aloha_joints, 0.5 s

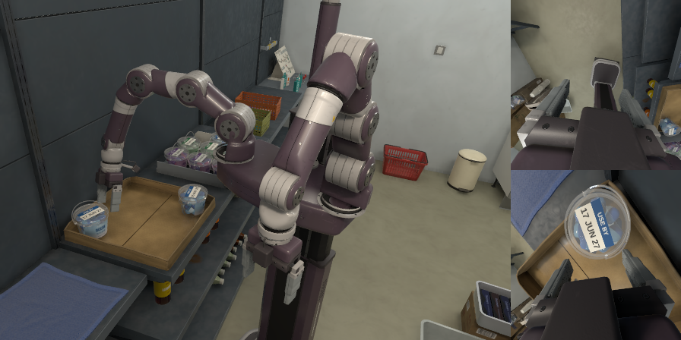R joints 68 58 21 78 40 30 -95, 291 -562 109, 29 13 -95, -12 -98 -18, 94. L joints 2 22 -2 123 0 37 -2, 398 197 342, 0 0 -100, 0 -100 0, 94. Torso joints 971. Base. Camera 878 476 905, -71 -50 -49, -61 79 9
[0.031, 0.382, -0.035, 2.142, 0.001, 0.653, -0.032, 1.00, 1.181, 1.005, 0.365, 1.369, 0.695, 0.522, -1.663, 1.00, 0.971, 0.000, 0.000, 0.000]

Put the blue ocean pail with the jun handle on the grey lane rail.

[0.032, 0.383, -0.035, 2.141, 0.002, 0.653, -0.034, 1.00, 0.968, 1.138, 0.187, 1.247, 0.041, 0.567, -1.035, 1.00, 0.971, 0.000, 0.000, 0.000]
